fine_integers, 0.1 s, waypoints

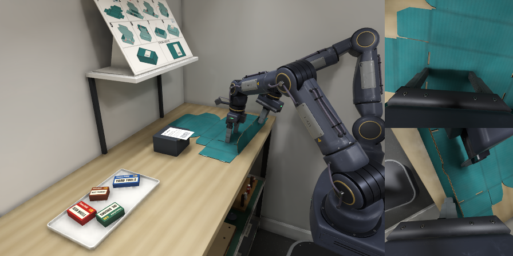R 474 -168 57, 27 13 -95, 94 -23 24, 0. L 556 -34 16, 11 2 -99, 14 -99 0, 100. Base. Camera 108 912 528, 52 -74 -42, -82 -57 -1
47429,-16783,5734,23627,19035,4582,0,55607,-3364,1575,-31206,-2202,-1815,10049,0,0,0

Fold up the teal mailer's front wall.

50387,-17828,3853,26872,16165,3909,28,55445,-3187,27,-31257,-2016,-1733,10104,9,-3,0
